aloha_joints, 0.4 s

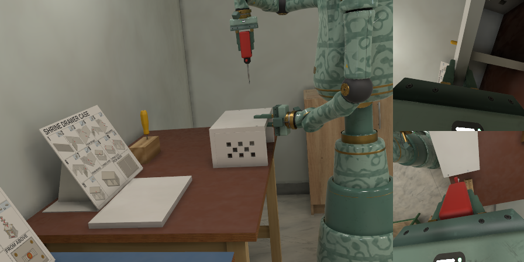R joints 85 57 -76 117 133 -123 16, 392 -258 1210, 0 0 -100, 100 -7 0, 42. L joints 2 5 -62 73 -97 -53 46, 363 -52 939, 94 -35 0, 0 0 -100, 17. Torso joints 506. Base. Camera 298 1729 1297, 17 -96 -21, -98 -15 -11
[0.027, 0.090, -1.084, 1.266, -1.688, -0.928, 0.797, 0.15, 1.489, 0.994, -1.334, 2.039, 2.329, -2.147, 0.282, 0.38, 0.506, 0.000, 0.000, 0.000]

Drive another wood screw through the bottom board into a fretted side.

[0.025, 0.085, -1.079, 1.261, -1.676, -0.915, 0.782, 0.00, 1.382, 1.218, -1.210, 1.895, 2.309, -2.179, -0.075, 0.29, 0.507, 0.000, 0.000, 0.000]
